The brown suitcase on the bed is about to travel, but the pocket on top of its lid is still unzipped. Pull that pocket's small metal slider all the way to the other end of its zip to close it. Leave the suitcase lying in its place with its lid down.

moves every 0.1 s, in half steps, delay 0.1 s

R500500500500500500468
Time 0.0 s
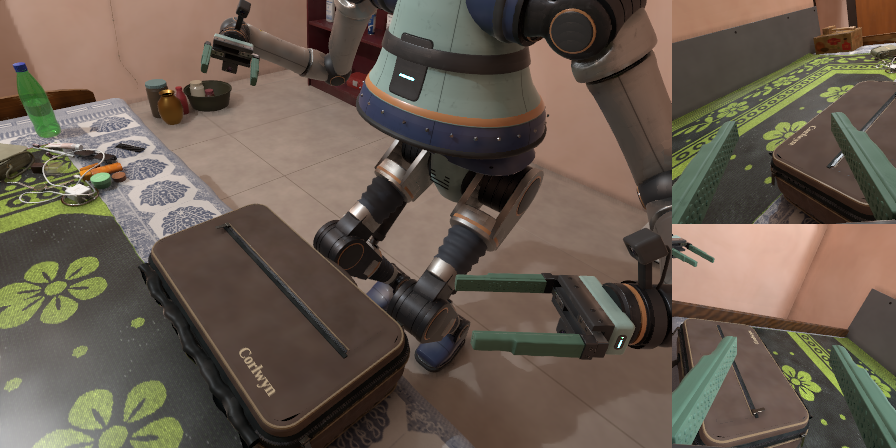C539 R447567441514507401406471484080e498590529 L532586318401507507508515599080e627583376

R499510491504498499500
R496528481510494500500
R491550464516490498500
R489568451523488498500
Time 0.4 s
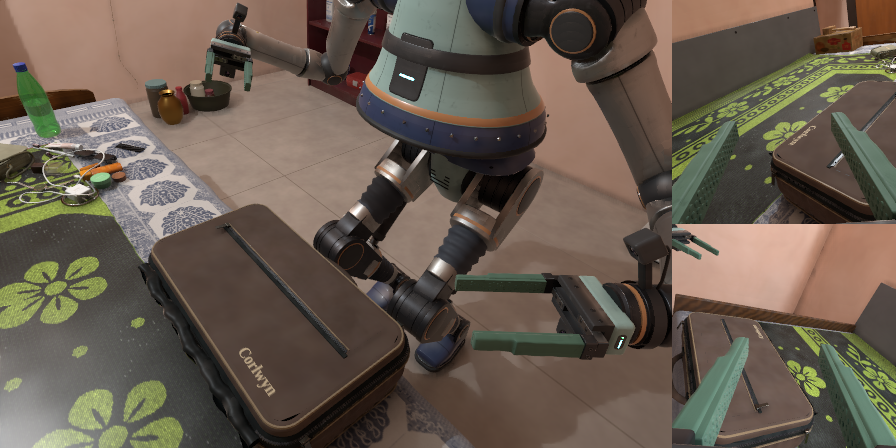C539 R446571438518512402406472480056e496589529 L532586318401507507508515599080e627583376

R487576445528486497500
R488580442529484496500
R488582442530484498500
R487580445530486498500
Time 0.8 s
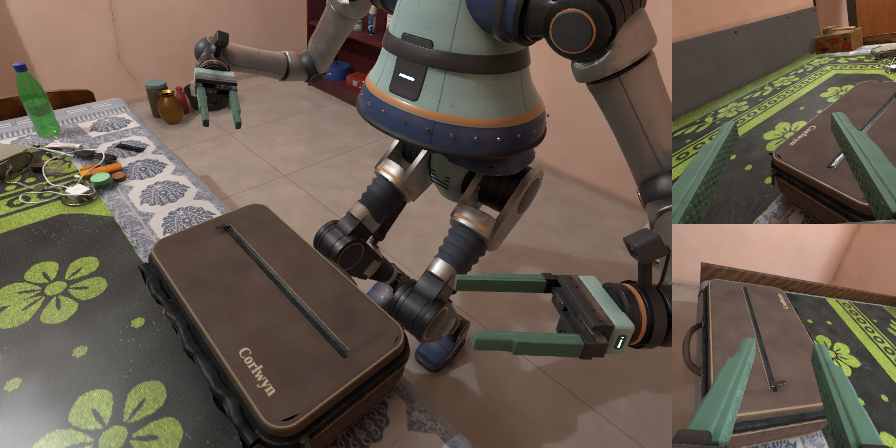C539 R444588426529531410409481464048e483587524 L532586318401507507508515599080e627583376

R487578445530486498500e445498438
R492578444530486498500
R494572448526486498500
R495562456522488499500
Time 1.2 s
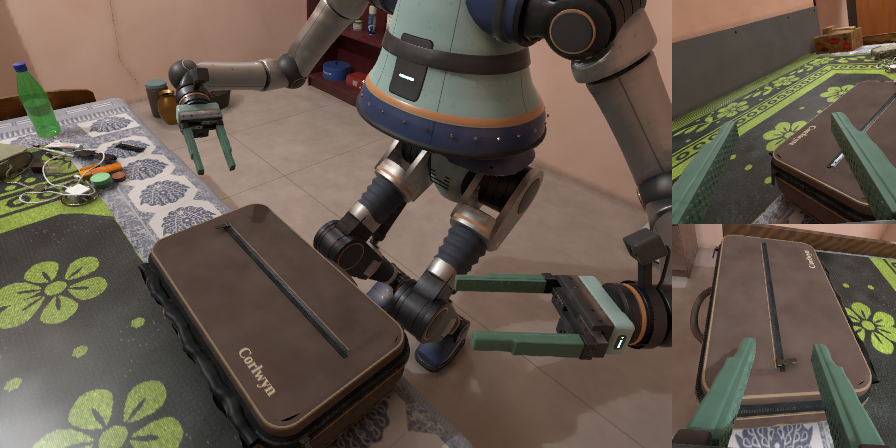C539 R442606413540549423414492450048e470586511 L532586318401507507508515599080e627583376

R497550465519492499500
R498536474514494499500
R500520483507496500500
R500508493503500500500
